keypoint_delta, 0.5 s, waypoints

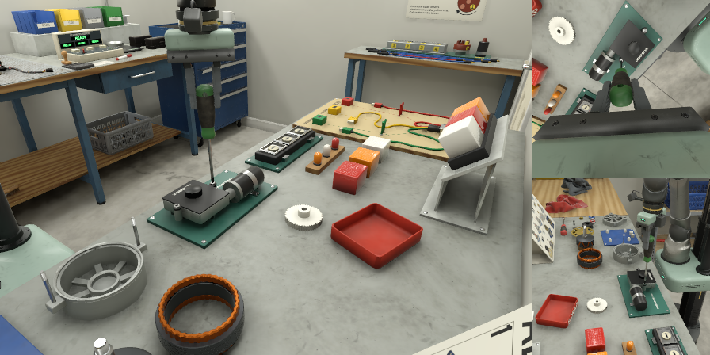R -112 190 635, 0 100 0, -98 0 -18, 31. Base. Camera 415, 0 48 88, 100 0 0

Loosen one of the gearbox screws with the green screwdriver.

R503503501464500529535499470 B500500500
